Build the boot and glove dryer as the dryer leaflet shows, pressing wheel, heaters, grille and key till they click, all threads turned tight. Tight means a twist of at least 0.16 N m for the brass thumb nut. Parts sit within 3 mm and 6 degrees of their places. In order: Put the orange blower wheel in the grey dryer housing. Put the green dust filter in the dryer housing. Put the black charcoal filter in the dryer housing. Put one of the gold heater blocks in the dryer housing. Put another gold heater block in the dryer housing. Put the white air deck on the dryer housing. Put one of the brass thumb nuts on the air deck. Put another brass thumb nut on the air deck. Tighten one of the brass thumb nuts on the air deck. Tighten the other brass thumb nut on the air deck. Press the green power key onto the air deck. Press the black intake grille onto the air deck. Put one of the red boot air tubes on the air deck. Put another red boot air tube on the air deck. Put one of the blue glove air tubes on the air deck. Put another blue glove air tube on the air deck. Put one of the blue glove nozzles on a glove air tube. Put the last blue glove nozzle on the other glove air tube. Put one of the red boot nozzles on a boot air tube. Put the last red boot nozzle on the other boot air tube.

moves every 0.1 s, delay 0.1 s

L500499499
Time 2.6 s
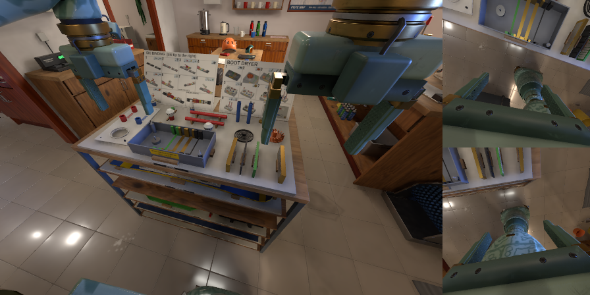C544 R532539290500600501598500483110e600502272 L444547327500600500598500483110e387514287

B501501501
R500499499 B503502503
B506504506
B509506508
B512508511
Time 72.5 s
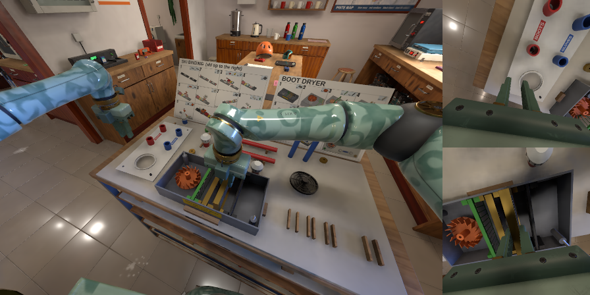C544 R505601313501600502593500462015e574537294 L410593360500600501598500481022e385542291

R500504500
R500504500
R500505500
R500505499
R500504499
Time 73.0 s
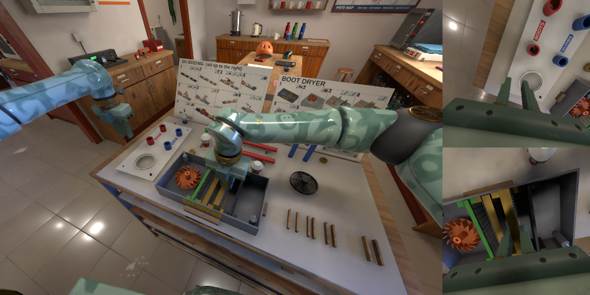C544 R505604313501600501593500462015e574539294 L410593360500600501598500481022e385542291

R500504499
R500504500
R500505500
R500505499
R500504499
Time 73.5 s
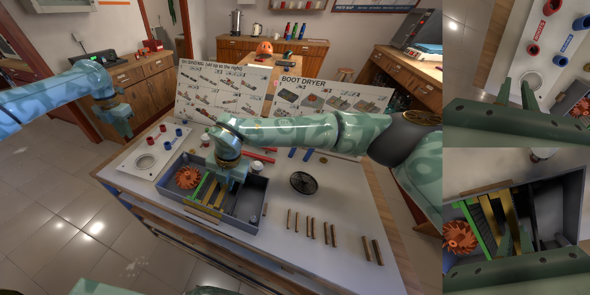C544 R505607313501600501593500462015e574541294 L410593360500600501598500481022e385542291

R500504500
R500505500
R500505499
R500504499
R500504499
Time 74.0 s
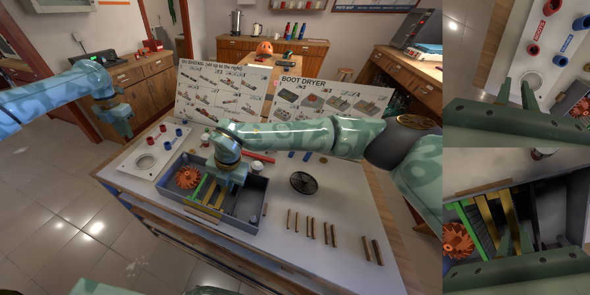C544 R505610313501600501593500462015e573543294 L410593360500600501598500481022e385542291

R500505500
R500503500
R500499499
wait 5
R500502500
R500505500
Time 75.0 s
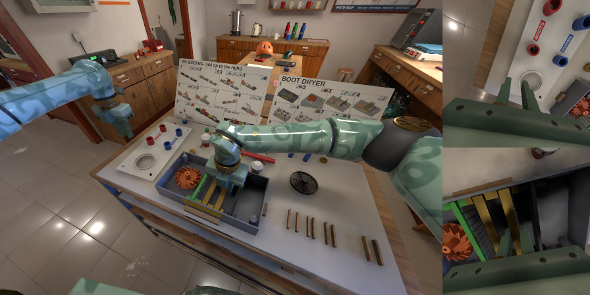C544 R505612313501600501593500462015e573543294 L410593360500600501598500481022e385542291

R500507500
R500509500
R500510500
R500511500
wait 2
R500508500
R500505500
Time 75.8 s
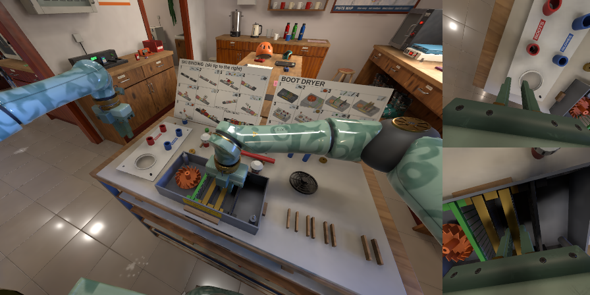C544 R505612314501600501593500462015e573544295 L410593361500600501598500481022e385542292

R500503500
R500501500
hold
hold
R500500500
R500499500
R500498500
hold
R500497500
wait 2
R500499499499500500510 L504502505500501501522
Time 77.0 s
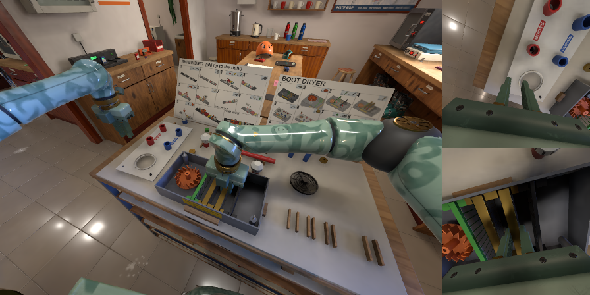C544 R505612313501600501593500462015e573543294 L410593360500600501598500481022e385542291

R500500499499500500507 L509505512501503501500
L514510520501505502500
R500501500500500500500 L518513526501506502500
L518514526501506502500
R501499499 L516514522501506502500
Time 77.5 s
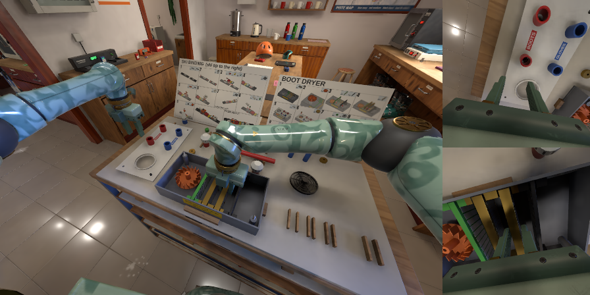C544 R505612314501600501593500462022e573544294 L417598370498600501596502474044e396544301

R500491498 L510514513501504502500
R501483499 L504512506
R505476501500503500500 L501506502
R512474503500507500500
R527481508500514500500
